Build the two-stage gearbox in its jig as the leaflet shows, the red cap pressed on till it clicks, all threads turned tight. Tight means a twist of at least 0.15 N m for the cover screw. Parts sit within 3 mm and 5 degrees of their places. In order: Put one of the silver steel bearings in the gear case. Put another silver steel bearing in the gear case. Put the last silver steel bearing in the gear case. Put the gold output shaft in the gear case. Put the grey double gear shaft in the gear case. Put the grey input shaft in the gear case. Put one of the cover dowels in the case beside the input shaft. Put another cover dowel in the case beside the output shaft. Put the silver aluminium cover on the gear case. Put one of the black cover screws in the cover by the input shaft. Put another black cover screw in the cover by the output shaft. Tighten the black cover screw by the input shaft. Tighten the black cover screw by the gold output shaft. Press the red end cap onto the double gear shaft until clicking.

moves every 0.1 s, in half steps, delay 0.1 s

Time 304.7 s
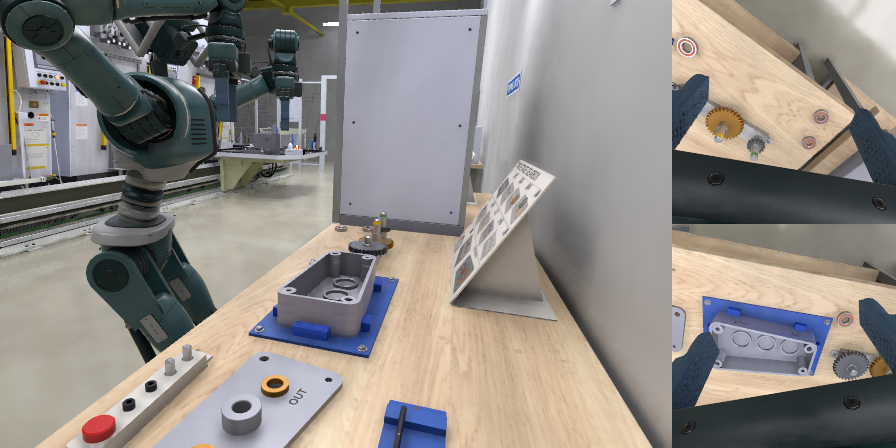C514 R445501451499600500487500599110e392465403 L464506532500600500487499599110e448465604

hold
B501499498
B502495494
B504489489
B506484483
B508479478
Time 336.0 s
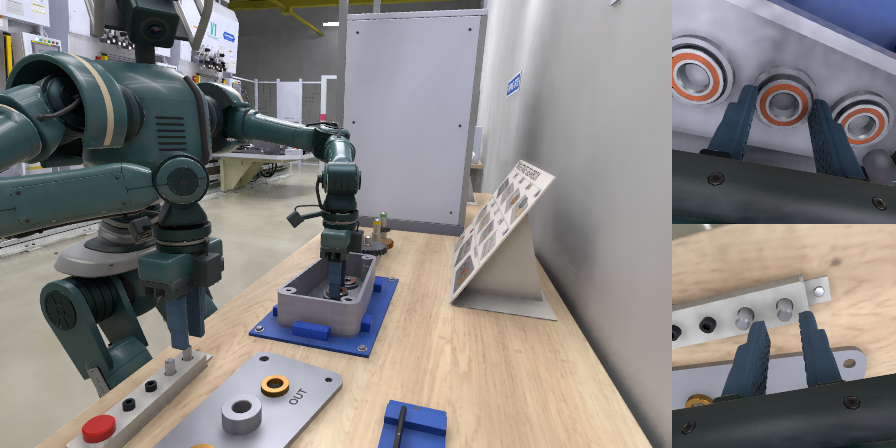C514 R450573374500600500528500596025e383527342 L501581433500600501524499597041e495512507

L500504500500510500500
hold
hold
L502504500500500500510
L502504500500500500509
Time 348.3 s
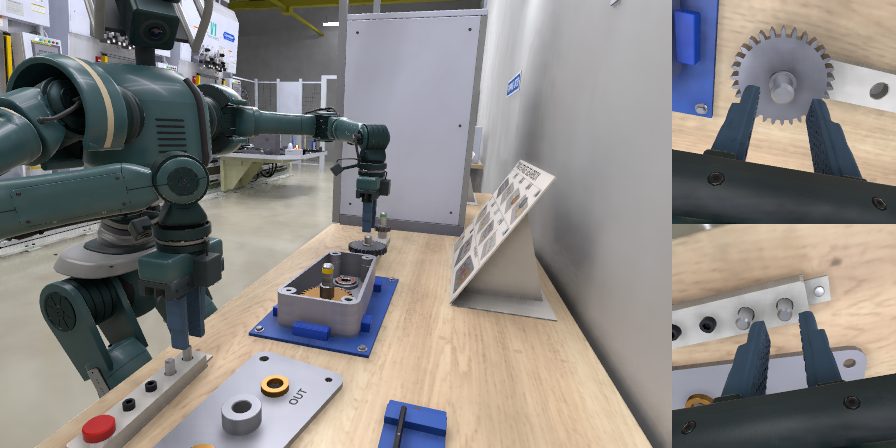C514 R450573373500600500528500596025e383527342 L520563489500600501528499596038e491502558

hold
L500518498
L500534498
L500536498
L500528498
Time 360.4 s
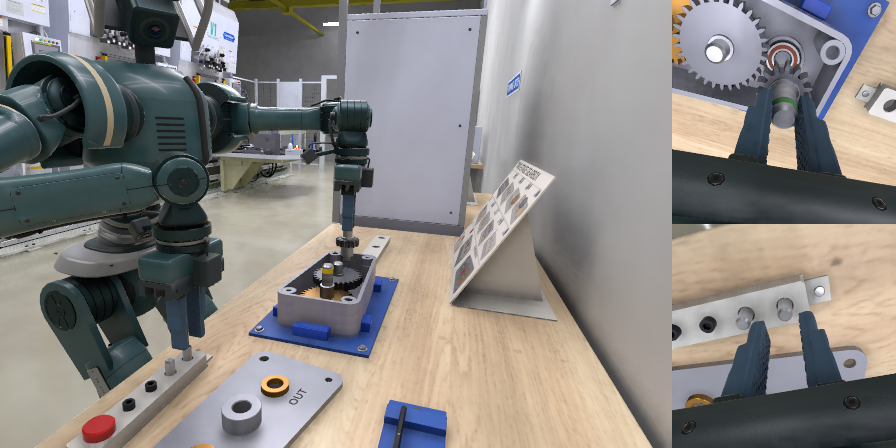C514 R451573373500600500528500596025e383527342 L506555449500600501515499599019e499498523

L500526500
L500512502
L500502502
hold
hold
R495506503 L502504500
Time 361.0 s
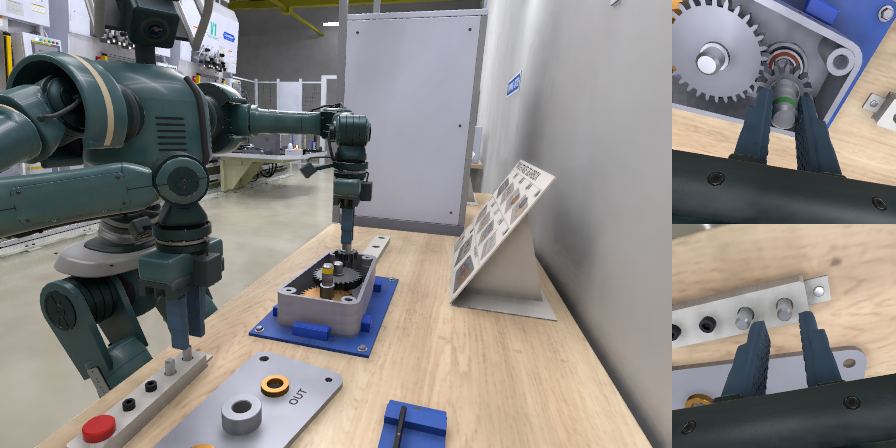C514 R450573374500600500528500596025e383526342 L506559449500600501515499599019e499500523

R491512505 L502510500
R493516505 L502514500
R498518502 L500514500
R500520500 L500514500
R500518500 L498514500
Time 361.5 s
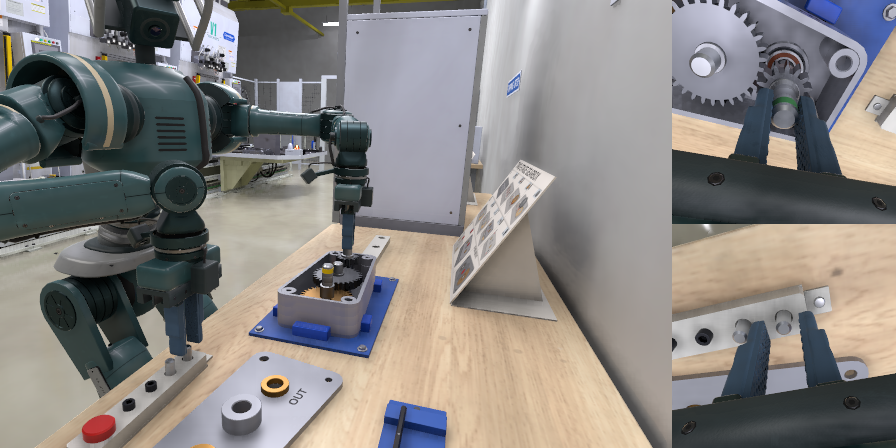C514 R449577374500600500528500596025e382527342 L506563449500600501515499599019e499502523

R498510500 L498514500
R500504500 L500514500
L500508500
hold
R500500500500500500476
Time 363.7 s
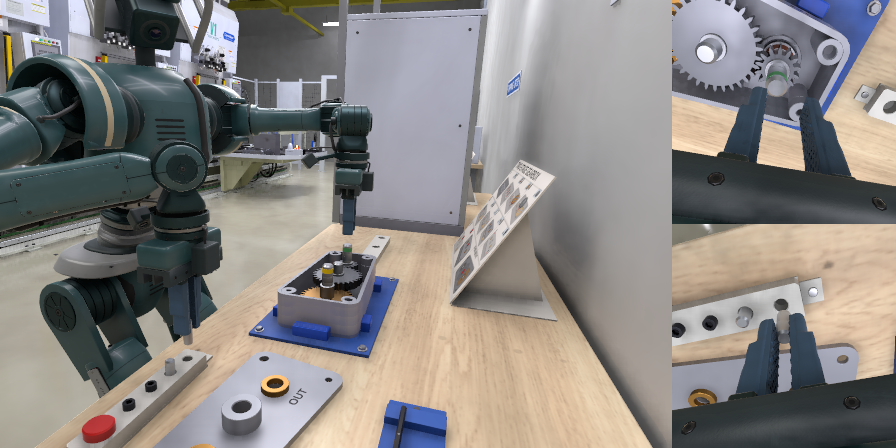C514 R451566377500600500528500596011e386526341 L507551452500600500513500599028e498495527

R542450571e598510508 L513474538500472500500
R550468584e609506514 L513488538500468500500
R552480589e612496523 L512492542500464500500
R551484590502500498500e605488528 L515494551500462500500
R553482591e603474531 L518496559500462500500
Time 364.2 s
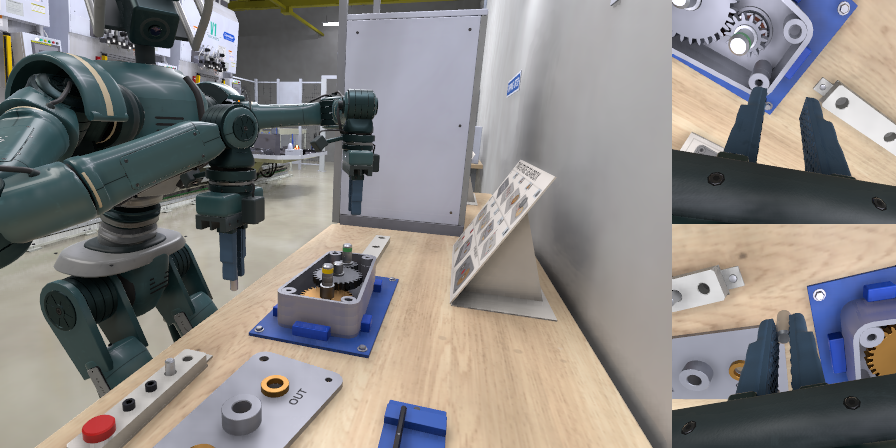C514 R463557399500600500528500596011e416526347 L510546464500600500481500598028e497492538

R553482591e602460537 L517496561500462500500
R553484591e597450543 L518496559500462500500
R551484590502498500500e590442548 L518496559500464500500
R551482590e583438555 L518496559500464500500
R552482589e575448564 L518494559502464500500
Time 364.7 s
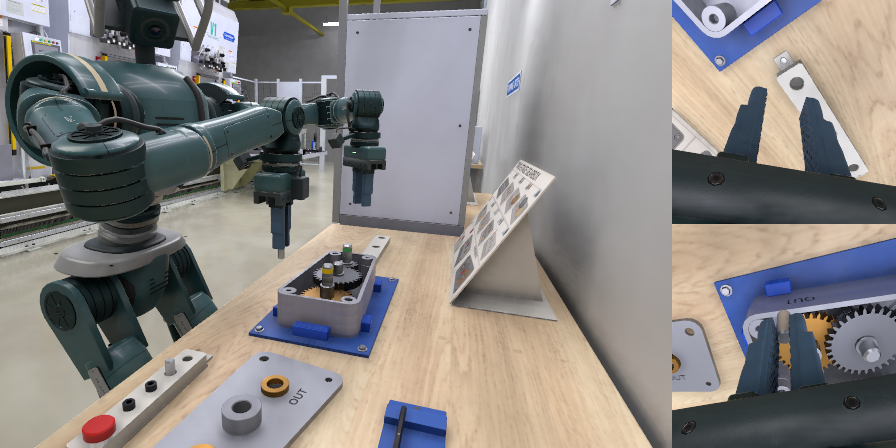C514 R479552426499600500528500596011e442512360 L516545483500600500445500583028e493492553

R552484589 L519494559502462500500
R552484589 L518496559500462500500
R551484590 L518496559500464500500
R551484590 L518494559500464500500
R548498584 L518494557500464500500
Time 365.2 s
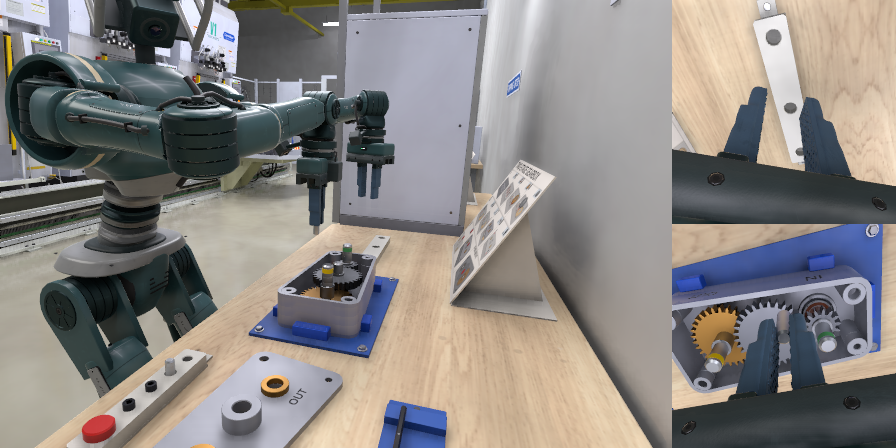C514 R492548449499600500528500596011e459506383 L520544498500600500421500561028e487493565

R543524575 L518496557500464500500
R533544553 L515496549500468500500
R516550527 L511498536500476500500
R505544507 L507498521500486500500
R500534500
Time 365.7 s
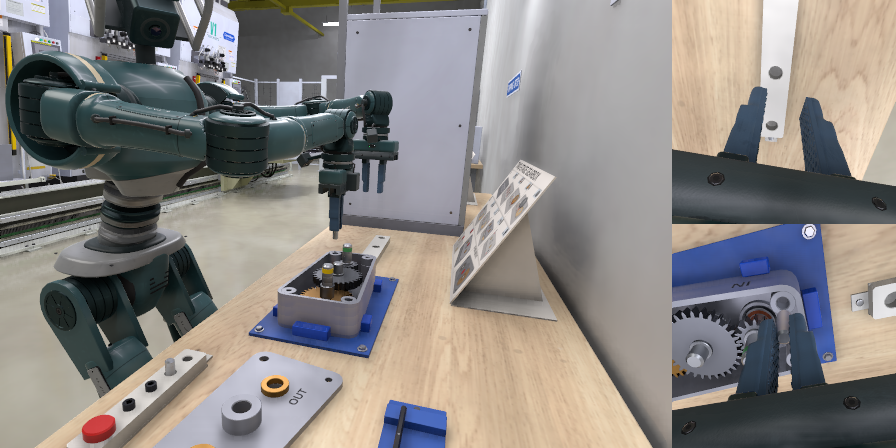C514 R499558461500600500528500596011e463509396 L524543509500600500408500539028e482493572

R500522500 L500500502
hold
R500502500
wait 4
L500500498
hold
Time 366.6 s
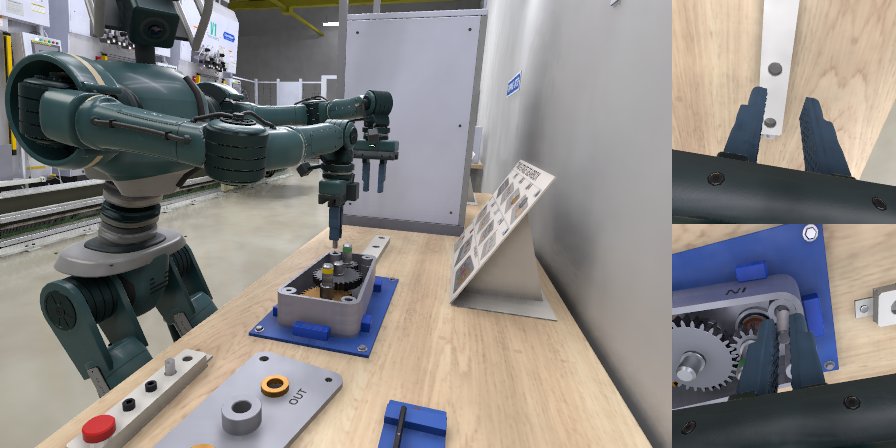C514 R499561461500600500528500596011e463511396 L523543510500600500408500539028e482493572

hold
hold
R500506498498500500500
R501512496
R500516498
R500516498
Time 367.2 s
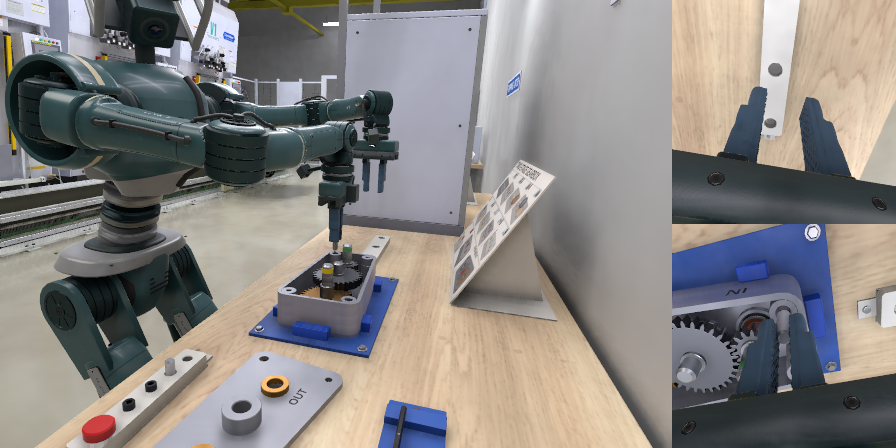C514 R499562461500600500528500596011e463512396 L524543509500600500408500539028e482493572

R500516500
R500516500
R500518500
R500516500
hold
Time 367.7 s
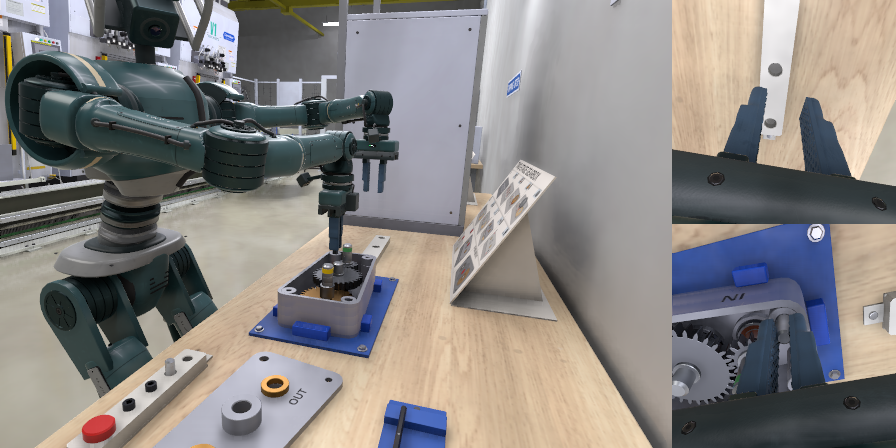C514 R499567460500600499528501596011e462514396 L524543509500600500408500539028e482493572

R500502500
hold
hold
R500502500500500500510
hold
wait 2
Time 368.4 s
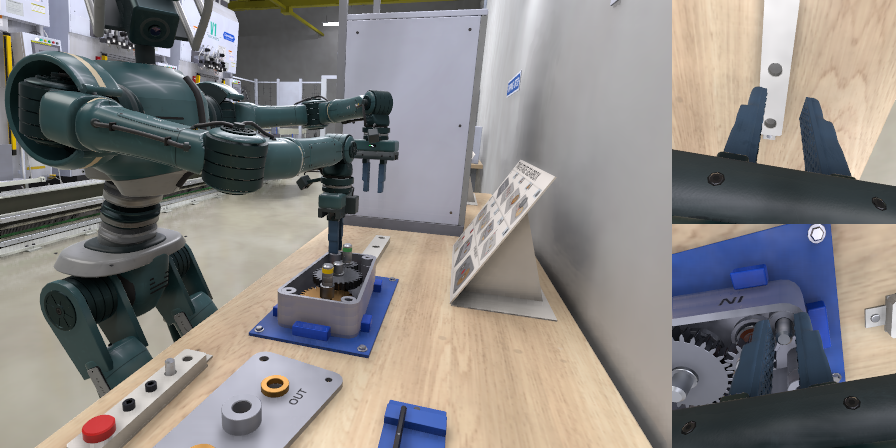C514 R499568460500600500528500596021e462514396 L524543509500600500408500539028e482493572

R500490500 L500500500500476500500
R500470500 L500500500500436500500
R497446492 L500500500500408500500
R487426478 L500500500500400500500e500492498
R474434456 L500500500500398500500
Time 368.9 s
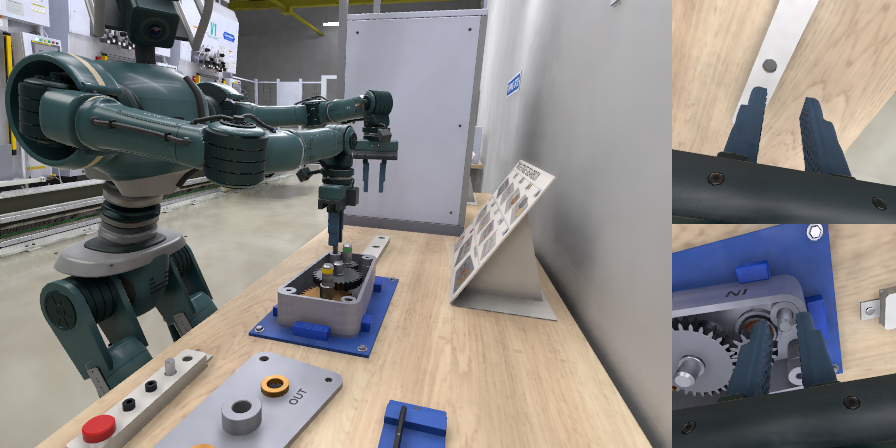C514 R499559459500600499528500596021e462509393 L524543509500600500401500488028e482493572

R460462429 L500500500500398500500
R452488412500500502504 L500500500498398502500
R449502406 L500500498498398502500
R447508405 L500500500500398500500
R447508405500500500500 L498500500500398500500e500490498
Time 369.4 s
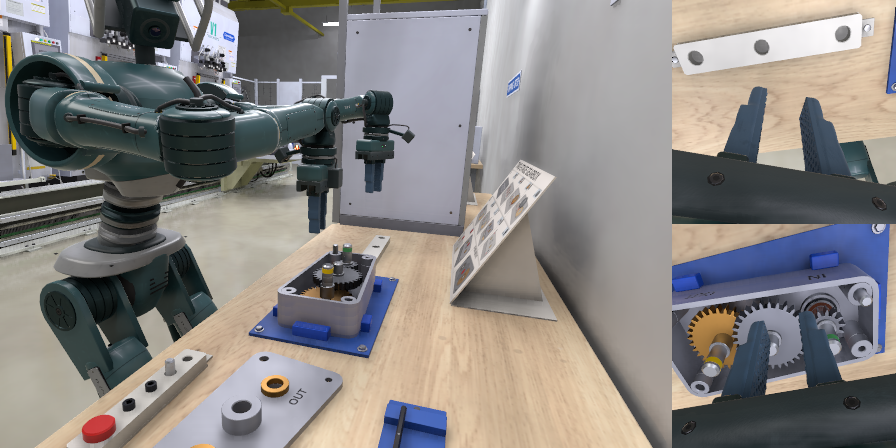C514 R487552438500600500528500596025e451508369 L524543509500600500455500411028e482493572

R447508405 L498500500500398500500
R447508407 L500500500500398502500
R449508408 L502500500500398502500
R447508405 L500500500500398500500
R447508405 L500500500500398500500
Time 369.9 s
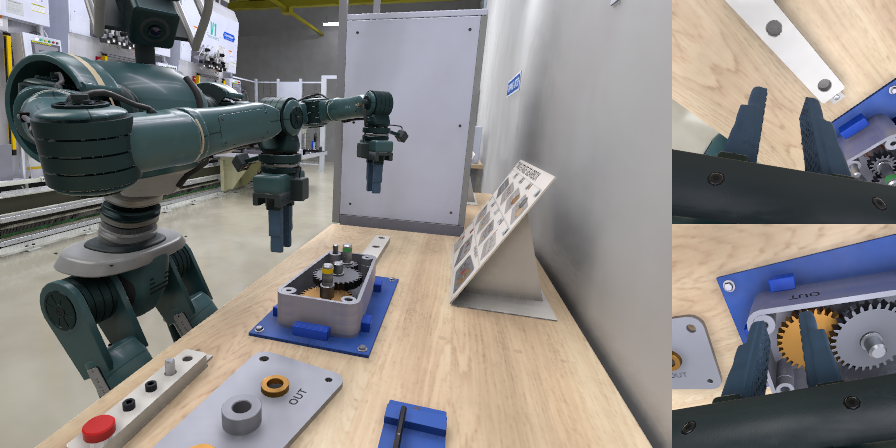C514 R473554412501600500528500596025e428508348 L524543509500600500549500413028e482492572

R447508405 L500500500500398500500e498492502
R447508405 L500500500500398500500
R447506407 L500500500500400500500
R447506407 L500500500500422502500
R447508405 L500500500500462500500
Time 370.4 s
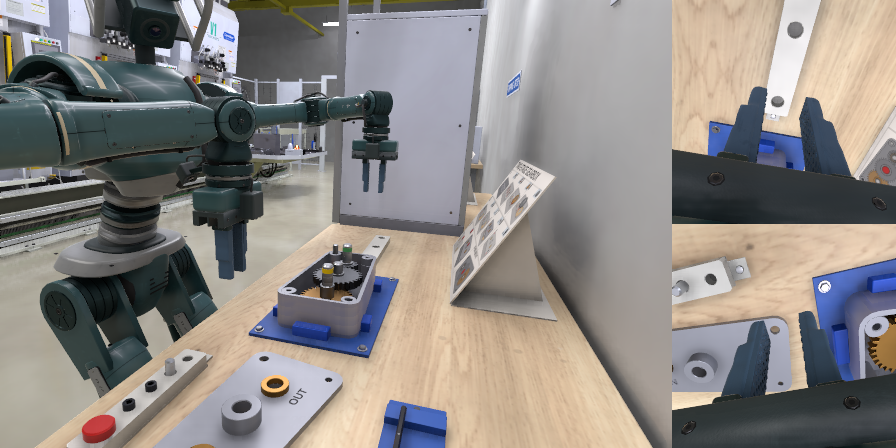C514 R458556386500600501528499596025e397506337 L524543509500600500599500489028e482491572

R450520412498500502500
R457542425
R470554445
R486554472
R495546491
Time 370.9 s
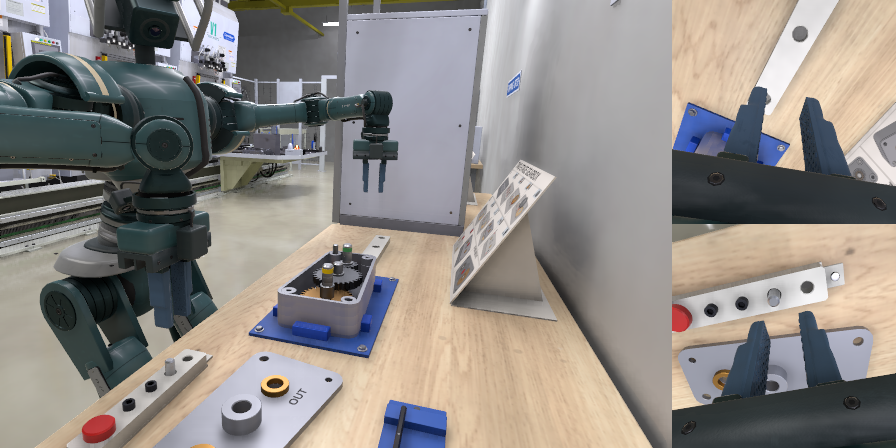C514 R447565366500600500528500596025e378503337 L523543509500600500600500498028e482491572

R500536498
R500522500
hold
hold
hold
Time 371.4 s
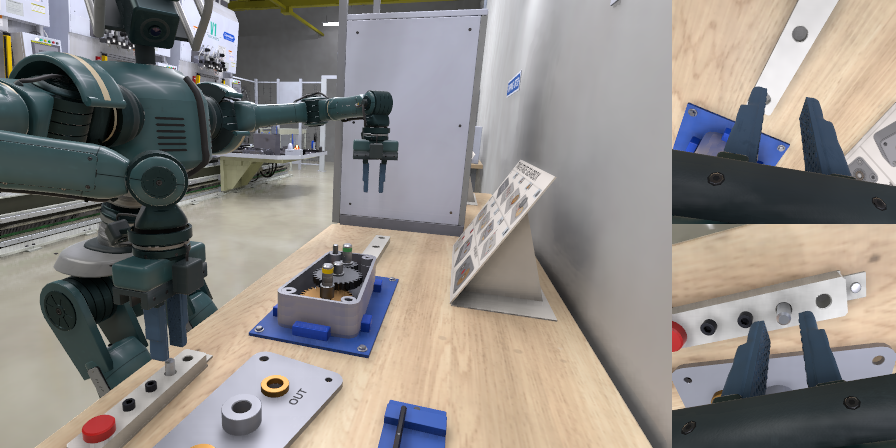C514 R447572366500600500528500596025e379504337 L524543509500600500600500498028e482491572

R500514500
R500528500
R500530500
R498526500
hold
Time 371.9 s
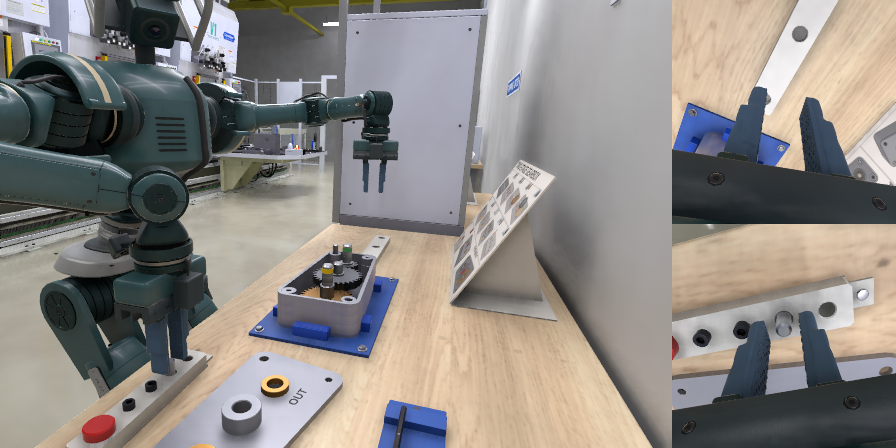C514 R447578366500600500528500596025e380505337 L524543509500600500600500498028e482491572

R500504500
hold
R500500500500500500476
hold
hold
hold
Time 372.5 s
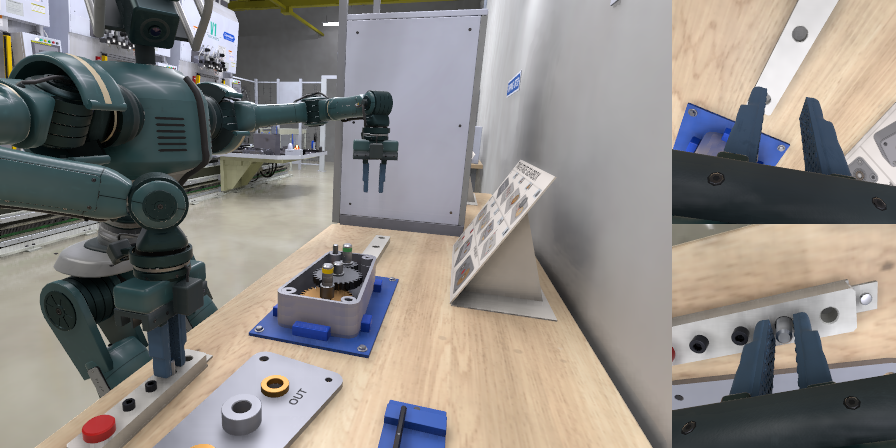C514 R447579366500600500528500596012e380506337 L524543509500600500600500498028e482491572

hold
hold
R500490500
R500472500
R504454503
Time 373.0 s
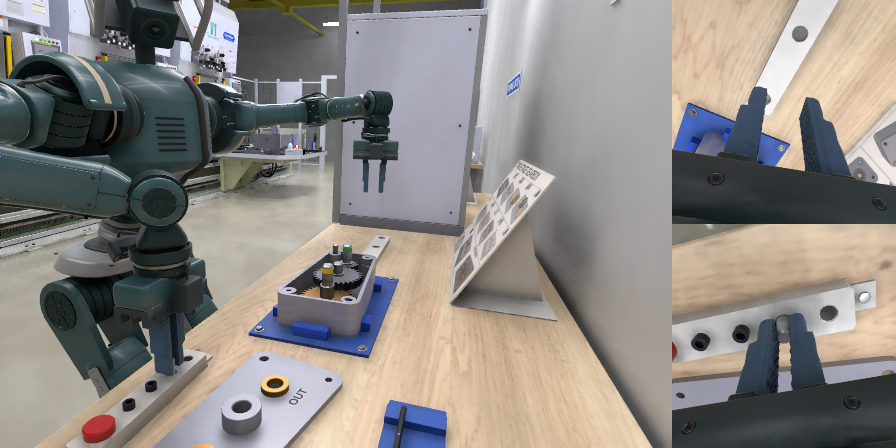C514 R447576366500600500528500596011e379505337 L524543509500600500600500498028e482491572

R509438505
R524430514
R550432532
R572446545e593508498
R585464551
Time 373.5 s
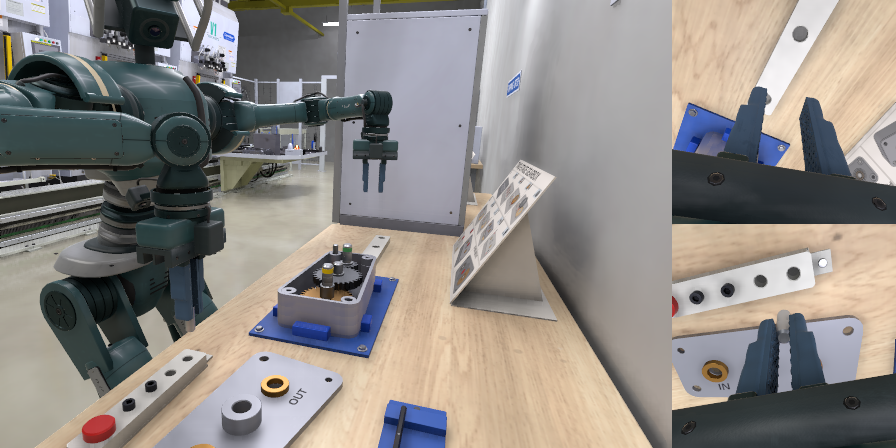C514 R457559372500600500528500596011e391505337 L523543509500600501600500498028e482491572

R589474554
R591476556
R589476556
R589478556
R589478554
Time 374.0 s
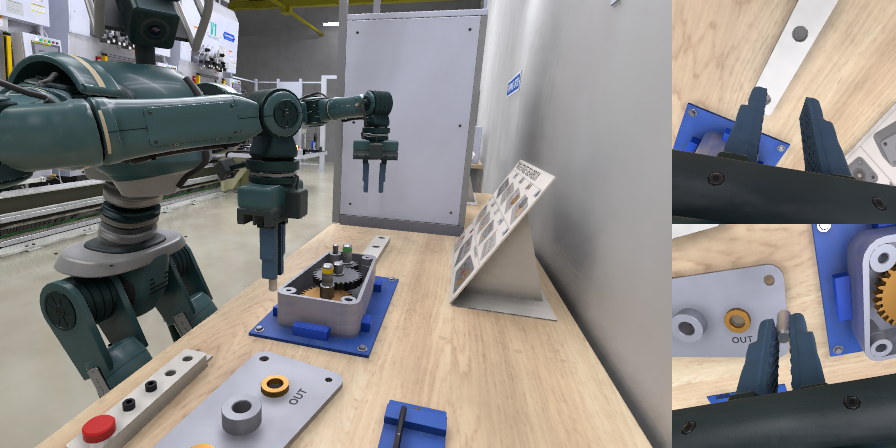C514 R482552387499600500528501596011e422507344 L524543509500600501600500498028e482491572

R589476554
R585490553
R580514548
R561536535
R532548517
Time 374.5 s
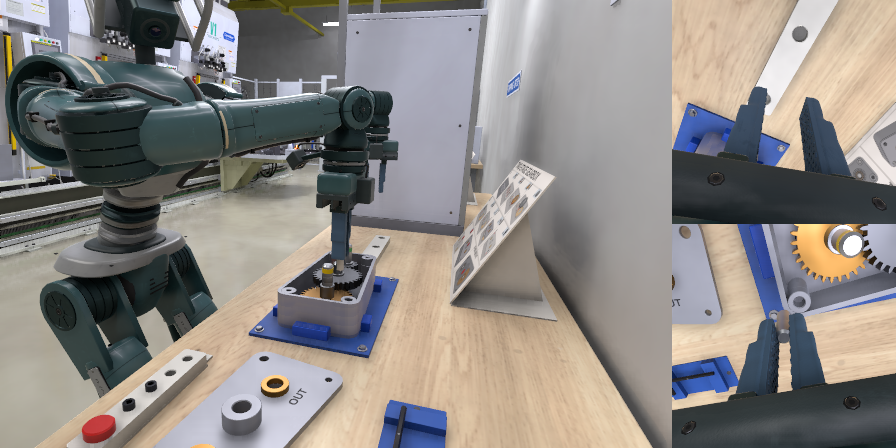C514 R504552401499600499528501596011e443507359 L524543509500600501600500498028e482491572

R510548503
R500536500
R498522500
R500510500
hold
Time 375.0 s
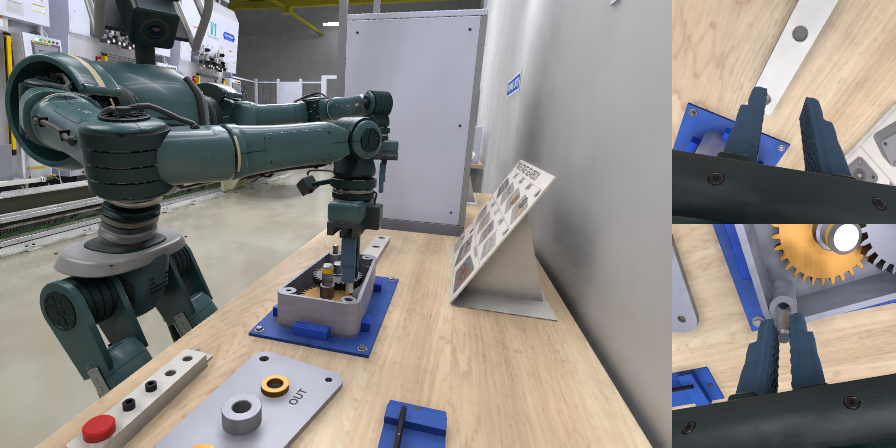C514 R505561401500600499528501596011e443511360 L524543509500600500600500498028e482491572

hold
hold
R498506498502500500500
R498512498
R498516498
R500516500
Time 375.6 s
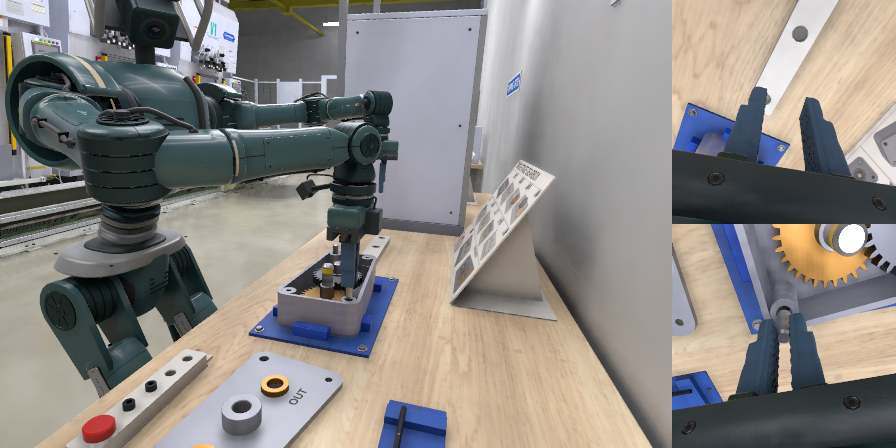C514 R505563401500600500528500596011e442512360 L524543509500600500600500498028e482491572

R500516500
R500516500
R500516500
R500516500
R500510500
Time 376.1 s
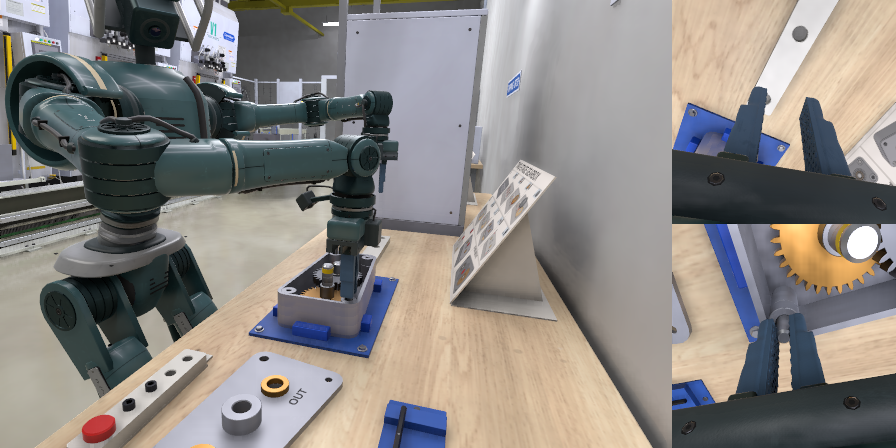C514 R505567401500600500528500596011e442514360 L524543509500600500600500498028e482491572

hold
hold
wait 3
R500506498500500502510
hold
R500504500500500500500
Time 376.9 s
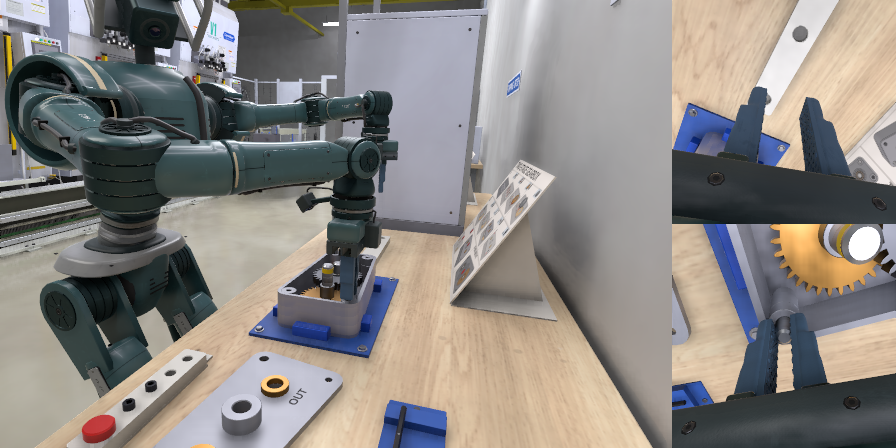C514 R505568401499600500528500596021e442514360 L524543509500600500600500498028e482491572

hold
R500494500
R500478500
R499458496
R490438484
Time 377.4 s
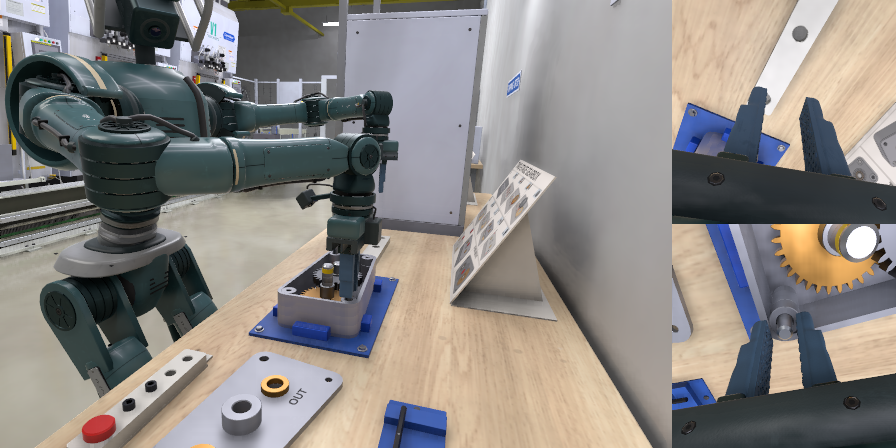C514 R505563401500600500528500596021e442512360 L524543509500600500600500498028e482491572

R481428467
R464454440
R451488418500500500540
R445508407500500500540
R445514407500500502537
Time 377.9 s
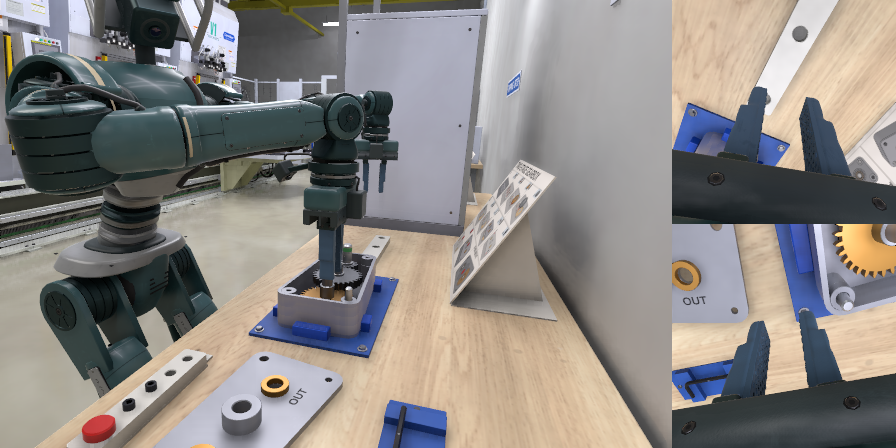C514 R493554381500600500528500596038e428508348 L524543509500600500600500498028e482491572

R445518409500500502500
R445518409
R445518409
R446520411
R453538420
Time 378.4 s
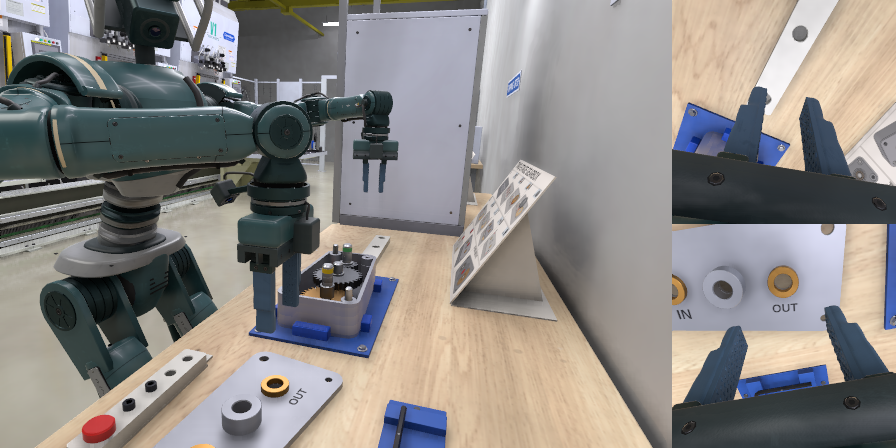C514 R479559358500600501528499596062e407508339 L524543509500600500600500498028e482491572

R461556436
R476560460
R490554484
R499542496
R500528500
